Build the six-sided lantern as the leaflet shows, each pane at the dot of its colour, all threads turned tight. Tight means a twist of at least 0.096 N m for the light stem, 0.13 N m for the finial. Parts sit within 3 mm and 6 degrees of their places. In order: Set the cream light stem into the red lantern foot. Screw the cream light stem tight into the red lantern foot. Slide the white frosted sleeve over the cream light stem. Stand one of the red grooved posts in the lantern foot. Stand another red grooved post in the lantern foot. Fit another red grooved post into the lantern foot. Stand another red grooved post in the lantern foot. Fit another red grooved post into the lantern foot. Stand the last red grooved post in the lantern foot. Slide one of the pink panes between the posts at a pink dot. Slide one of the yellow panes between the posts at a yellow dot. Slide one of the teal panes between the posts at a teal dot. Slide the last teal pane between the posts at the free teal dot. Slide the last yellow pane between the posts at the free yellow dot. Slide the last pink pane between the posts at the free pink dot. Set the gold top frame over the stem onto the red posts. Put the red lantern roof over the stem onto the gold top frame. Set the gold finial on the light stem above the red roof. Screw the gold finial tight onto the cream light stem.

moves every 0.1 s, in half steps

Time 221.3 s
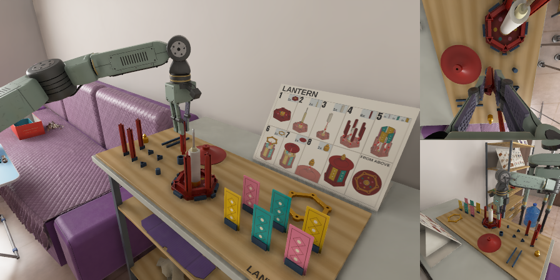C527 R480585435500600500424500435017e394543420

R572500434500538500500
R568500429500538500500
R562500427501538498500
R555500426501536498500
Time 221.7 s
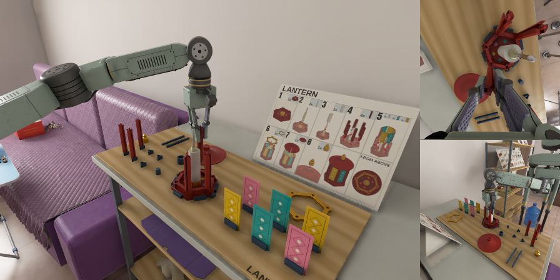C527 R495585421499600500409499458017e408544410

R545502437500530500500
R537506448498524499500
R522512469498514499500
R510518485500508500500
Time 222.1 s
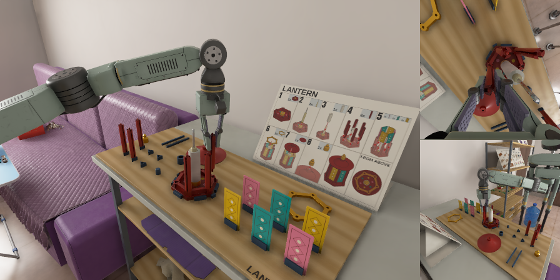C527 R503586410500600500403500475017e415546402

R502514497
R501506498
hold
hold
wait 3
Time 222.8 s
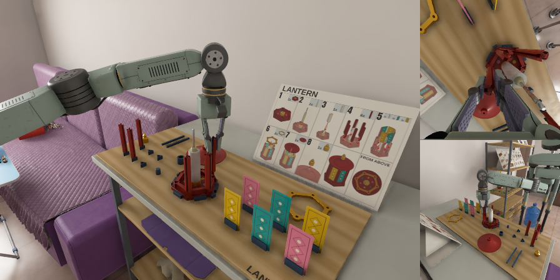C527 R503588410499600500403499476017e416546402

R500508500500500497500
R501516498
R502520501500498497500
R502518501
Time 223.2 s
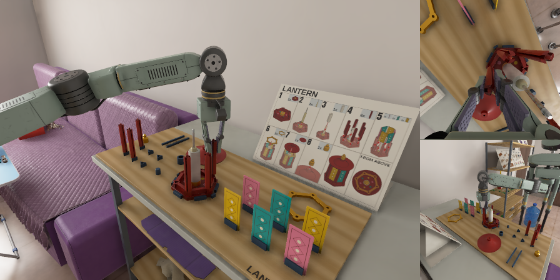C527 R503591410501600500403501476017e414548404

R500516500
R500516500
R500510500
hold
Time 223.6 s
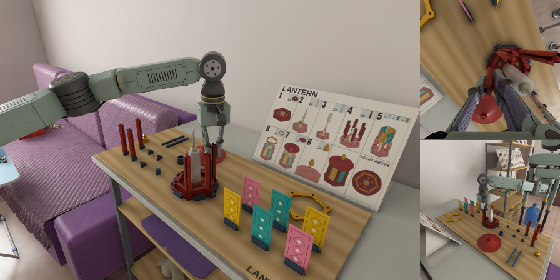C527 R503594410501600500403501475017e414549405

hold
R500498500500500500515
hold
R500496500
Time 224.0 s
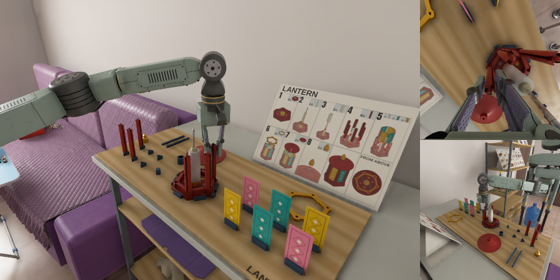C527 R503593410501600500403501475025e414549405

R500494500
R500480500
R500464500
R500436500
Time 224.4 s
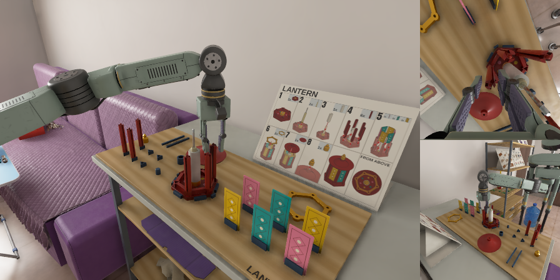C527 R503588410501600500403501475032e414547404

R496414502
R486400510
R469398519502500501508
R445416539
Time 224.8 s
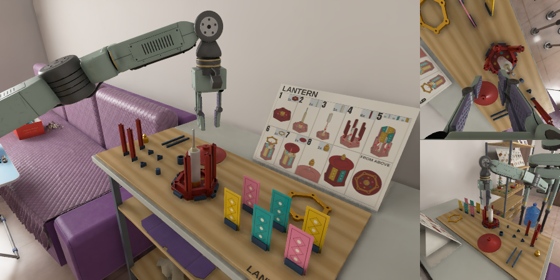C527 R499568413501600500403501475036e415538398

R424444554
R411472566
R402490568
R401498569
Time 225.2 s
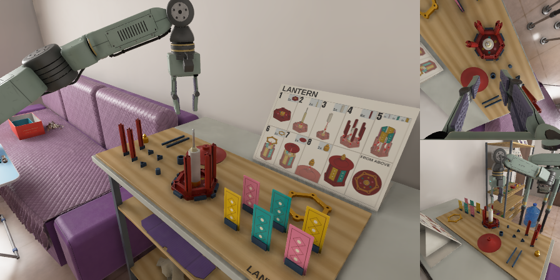C527 R480562425501600501403501475040e399533412

R398502570
R402508565
R399516563499498502500
R400526554
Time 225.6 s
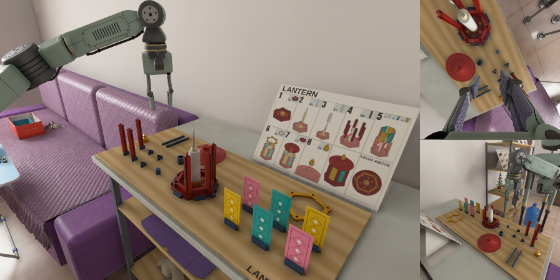C527 R460564438501600501403501474040e378533423

R397540547
R398552540
R403558532
R416554524498500503500
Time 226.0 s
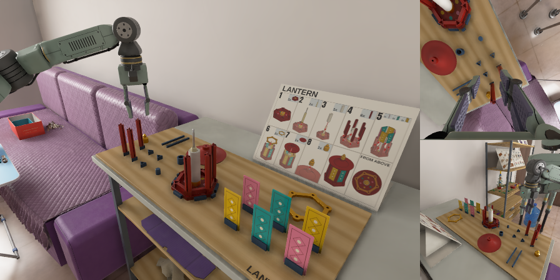C527 R439575445501600501403501474040e355538431

R429548520
R455538512
R477530505
R493516503
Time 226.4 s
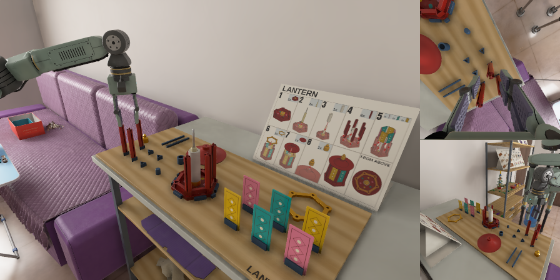C527 R431582447500600500403500474040e345543432

R499506502
R500500500
hold
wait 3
R500516500
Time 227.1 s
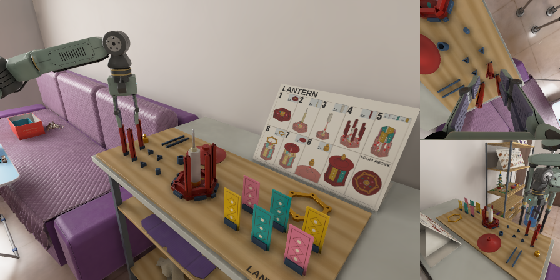C527 R431582447500600500403500474040e345543432

R500534500
R500552500
R500560500500500500470
R498552499
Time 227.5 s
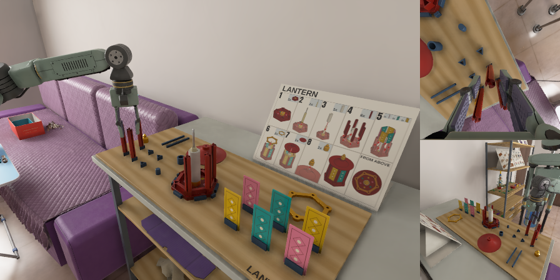C527 R431593447500600500403500474036e343548434

R498534499
R500516500
hold
R500502500
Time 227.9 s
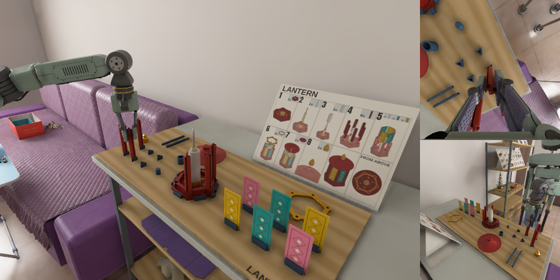C527 R431596447500600500403500474018e343550434

hold
R500498500
R500484500
R502466497
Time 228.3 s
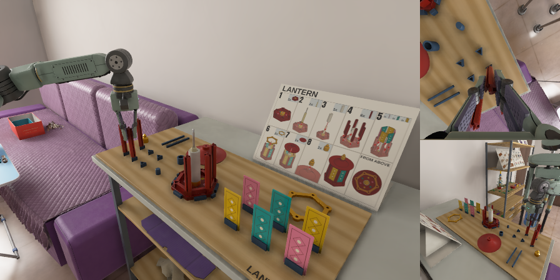C527 R431594447500600500403500474018e343549434

R513446485
R529438469
R552448448
R570464430
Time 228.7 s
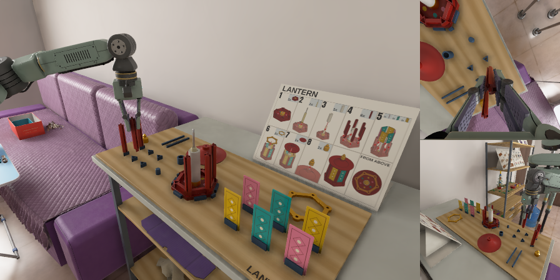C527 R438583440500600500403500474018e349543433

R580484419
R583494415
R585500413500502497500
R583502415
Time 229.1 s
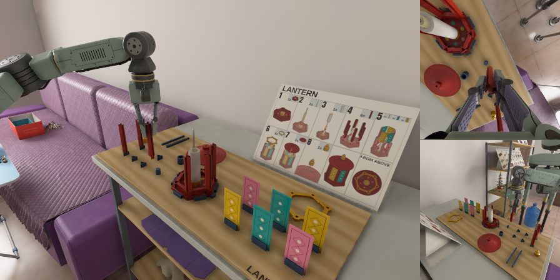C527 R456582422500600500403500475018e366540430

R583502415
R581504418500500500500
R572512426
R559522439
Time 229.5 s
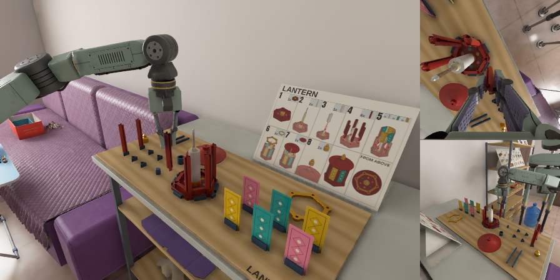C527 R472584407499600500403499475018e383540424

R534528463
R517526483
R505516496498502499500
hold
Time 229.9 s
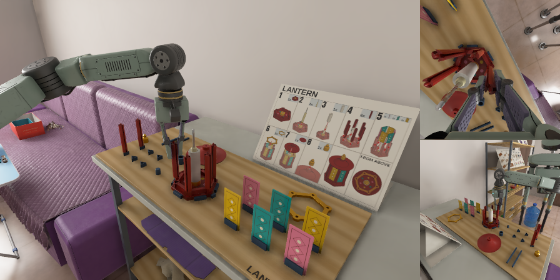C527 R475588403500600500403500476018e388542422

R499500502
hold
hold
R500500500
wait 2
R500508500502500501500
R499514502500500503500
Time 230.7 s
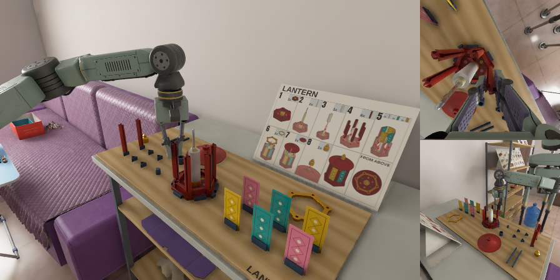C527 R475588403500600500403500476018e388542423

R500520500
R500518500
R500516500
R500514500
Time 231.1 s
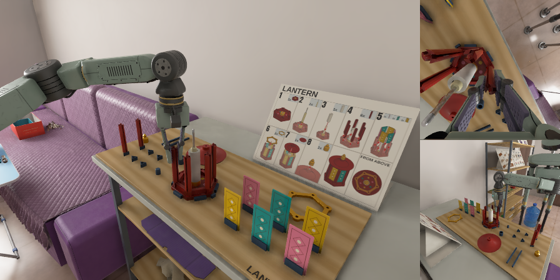C527 R475592403499600500403499476018e389544423

hold
hold
hold
R500500500500500500514
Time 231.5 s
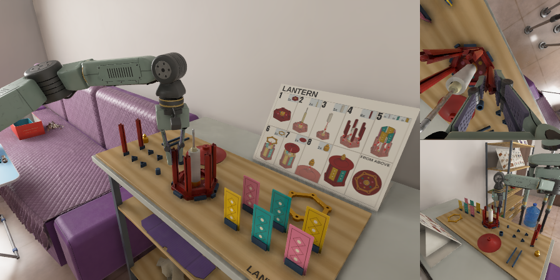C527 R475593403499600500403499476018e389544423

hold
R500498500
R500494500
R500482500
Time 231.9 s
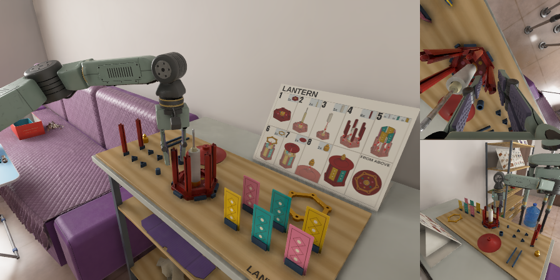C527 R475593403499600500403499476032e389544423

R500466500
R500446500
R498432503500500500508
R490436517
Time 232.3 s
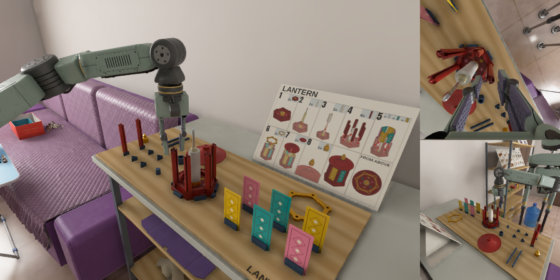C527 R475583403499600500403499476032e389540421

R479448536
R463464562
R451480578
R446490589500498500500
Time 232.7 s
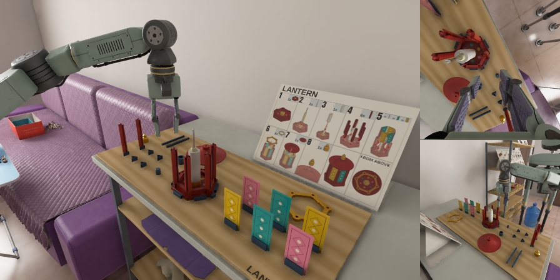C527 R469575412499600500403499476040e382537423

R444498592
R442500594
R442500594
R444500592
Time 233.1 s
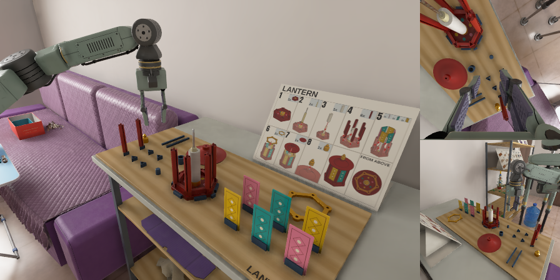C527 R456574433499600500403499475040e370538428

R442500594
R441500596501498498500
R442502594
R445510591
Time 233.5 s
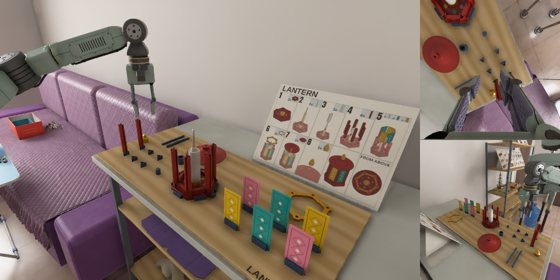C527 R445574450500600500403500475040e360540431

R447518588
R452526577
R464530558
R478530538
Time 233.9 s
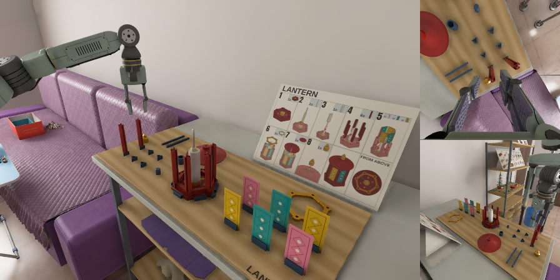C527 R434579468500600500403500475040e355543432

R490524520
R498512506
R500504500
hold
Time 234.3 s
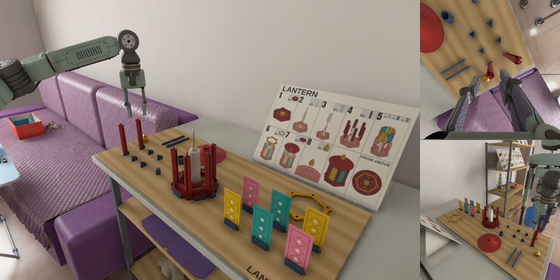C527 R432582470500600500403500475040e354545433

hold
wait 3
R500516500500498500500
R500534500
R498554499
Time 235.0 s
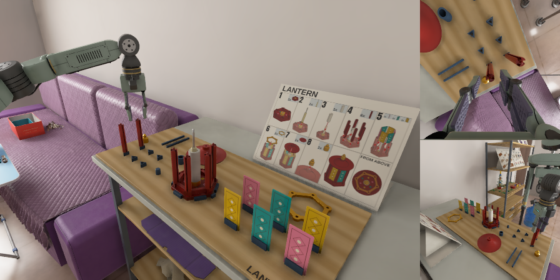C527 R432587470500600500404500474040e353546433

R498558499500500500470
R498552499
R500536500
R500518500
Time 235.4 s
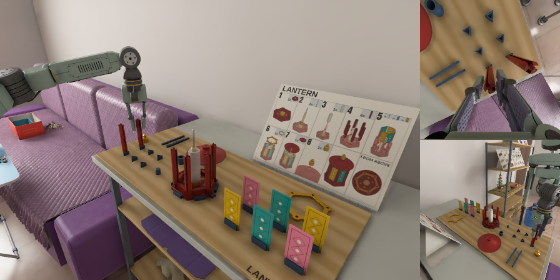C527 R432596470500600500404500474021e351551435

R500506500
hold
hold
R500484500
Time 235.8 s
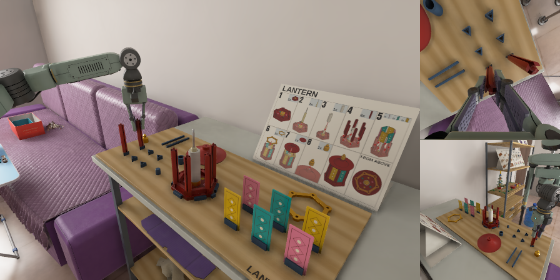C527 R432596470500600500404500474018e351551435

R501468498
R510450493
R523446482
R544458463
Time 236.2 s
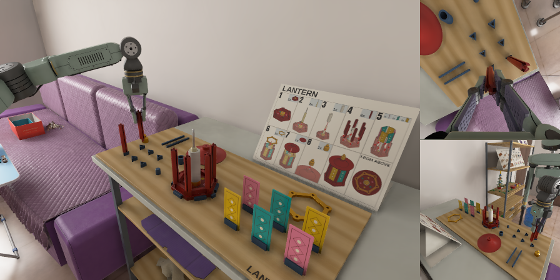C527 R435586468500600500404500474017e354547434

R561480445
R577494434
R585500430
R587500427498502499500
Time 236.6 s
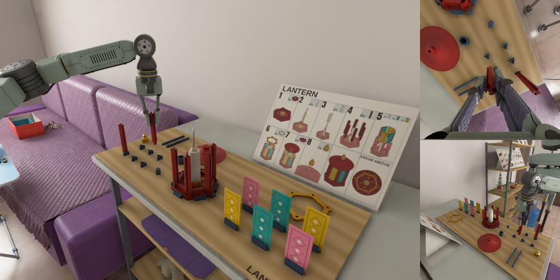C527 R452585454499600500403499474017e365545431

R586500429
R583500429
R585500426501502498500
R585500426
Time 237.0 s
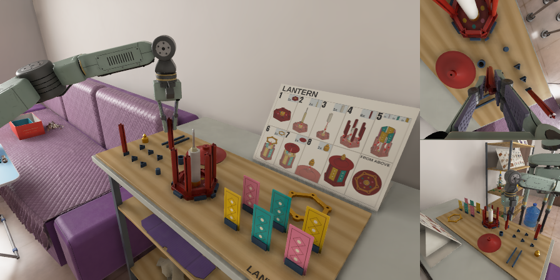C527 R469585440500600500403500475017e380545427

R586500429
R586500429
R582500431
R570502440
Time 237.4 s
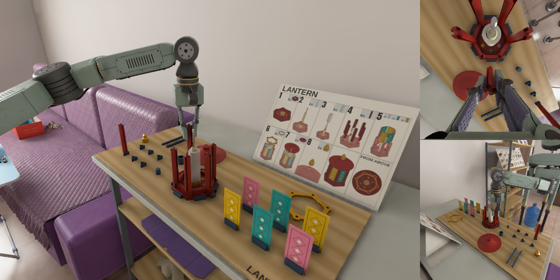C527 R487585426500600500403500475017e397545418

R557506452501502498500
R535512471
R515518486
R504514498
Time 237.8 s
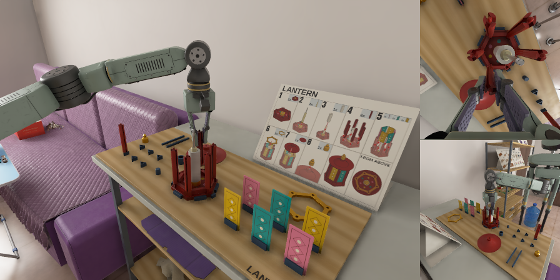C527 R493587420500600500403500476017e405546413

R500506500
hold
hold
hold
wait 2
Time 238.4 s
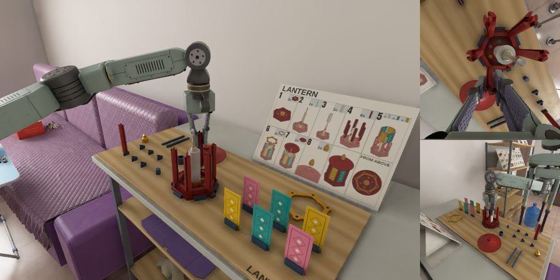C527 R493588420500600500403500476017e405546413

R502508501499500502500
R502516501499498504500
R502520501
R501518498
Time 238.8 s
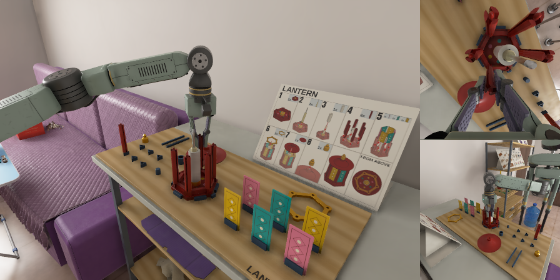C527 R493591421498600500403498475017e406548412

R500516500
R500514500
R500510500
R500504500
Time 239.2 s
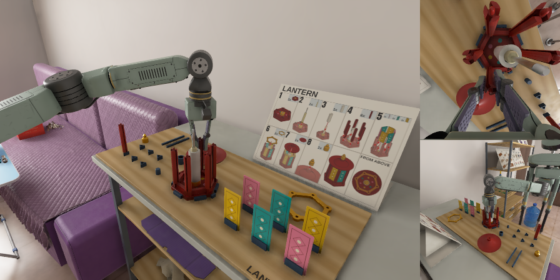C527 R493593421499600500403499475017e406549413

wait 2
R500500500500500500514
R500498500
R500496500
R500494500
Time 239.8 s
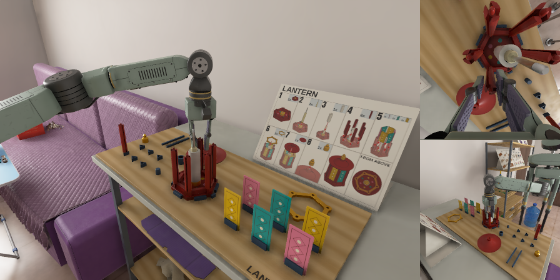C527 R493593421499600500403499475029e406549413

R500482500
R500464500
R500436500
R496416502500500500508
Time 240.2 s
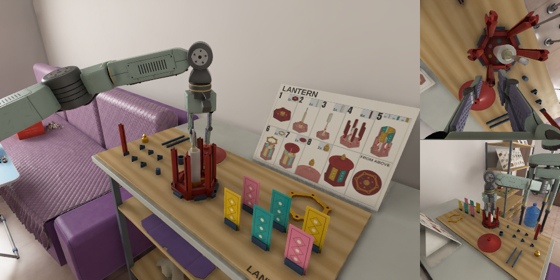C527 R493586421499600500403499475032e407545411

R483406510
R466408523
R441426541
R420452556
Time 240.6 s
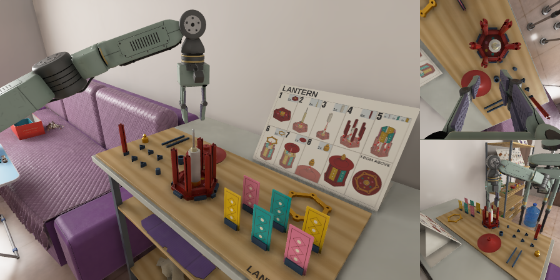C527 R489569424499600500403499475040e403537410

R409482565
R406494566498500499500
R405500564
R401502567
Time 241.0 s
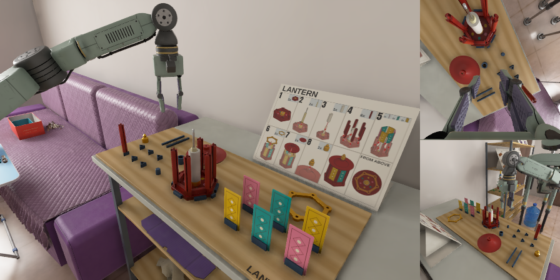C527 R470565436500600500403500475040e384535422

R402506565500498500500
R400512561
R401520552
R399532545
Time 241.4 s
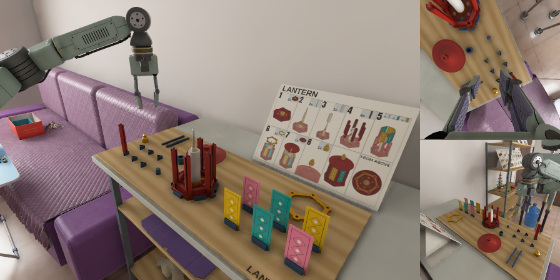C527 R449567449500600500403500475040e364536429

R399542538
R399548534
R413546526
R429542520
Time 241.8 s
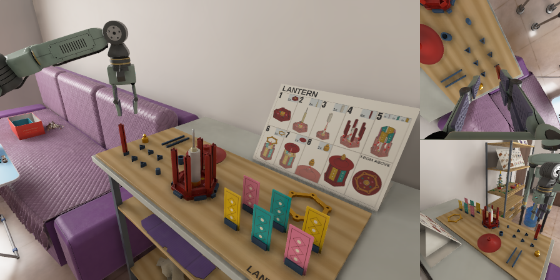C527 R427577456500600500403500474040e344542432

R452534512
R477526505500498500500
R494514501
R499506502
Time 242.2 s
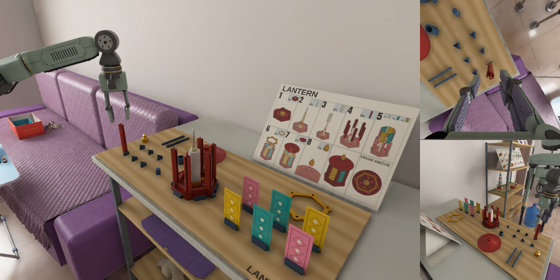C527 R420582458500600500404500474040e336545432

R500500500
hold
hold
R500500500
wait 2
R500516500
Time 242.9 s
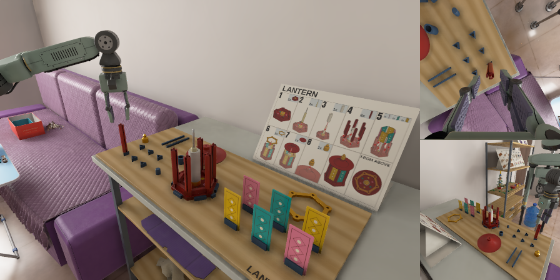C527 R420582458500600500404500474040e337545432

R500534500
R500552500500502500500
R500560500500502500470
R500552500
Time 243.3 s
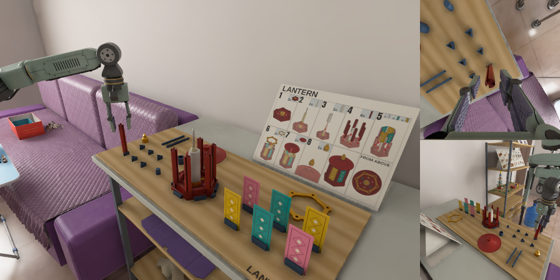C527 R420593458500600500403500475038e335549433

R500536500
R500516500
hold
hold
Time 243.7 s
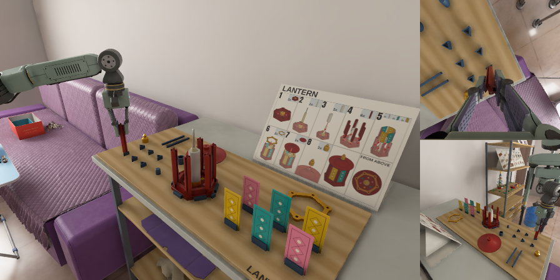C527 R420596458500600500403500475018e334552434

R500500500
hold
hold
R500484500
R501466498
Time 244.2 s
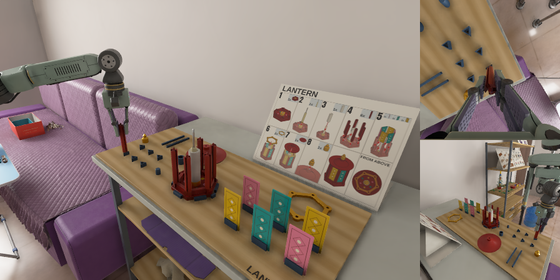C527 R420596458500600500403500475018e335551434

R514452490500494500500
R530452479500484500500
R550462465500474500500
R565478453500468500500
